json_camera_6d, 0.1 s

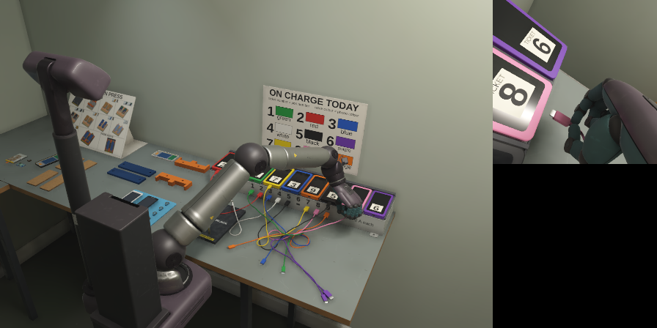R 356 194 1508, -10 89 44, 79 34 -51, 0, tips 17 37 106, 19 51 109, 7 44 71, -9 41 64, -21 40 57. Base. Camera 1802, 0 -87 -49
{"arm": {"position": [0.356, 0.194, 1.508], "rotation": [0.603, -0.298, 0.740, 0.792, 0.335, -0.510], "gripper": 0.000, "thumb": [0.017, 0.037, 0.106], "index": [0.019, 0.051, 0.109], "middle": [0.007, 0.044, 0.071], "ring": [-0.009, 0.041, 0.064], "little": [-0.021, 0.040, 0.057]}, "base": [0.000, 0.000, 0.000]}

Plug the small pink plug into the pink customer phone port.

{"arm": {"position": [0.358, 0.190, 1.512], "rotation": [0.555, -0.326, 0.765, 0.828, 0.301, -0.473], "gripper": 0.000, "thumb": [0.018, 0.041, 0.104], "index": [0.020, 0.047, 0.105], "middle": [0.007, 0.044, 0.072], "ring": [-0.009, 0.041, 0.064], "little": [-0.021, 0.040, 0.057]}, "base": [0.000, 0.000, 0.000]}
